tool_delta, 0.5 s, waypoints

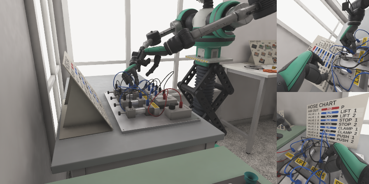R -23 277 957, 34 72 -61, -88 2 -47, 3, tips 12 32 126, 16 55 127, 6 45 64, -10 43 57, -22 41 52. L 24 171 813, -42 91 -5, 86 37 -36, 14, tips 15 -26 124, 15 -68 125, 7 -43 74, -10 -40 66, -22 -39 60. Base. Camera 365, 0 31 95, 100 0 0

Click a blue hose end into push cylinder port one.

R496500504500500500497t503515496i502486495m500499500r501500500l500500500 L501501500500500500499t500501500i499500500m500500500r500500500l500500500 B500500500
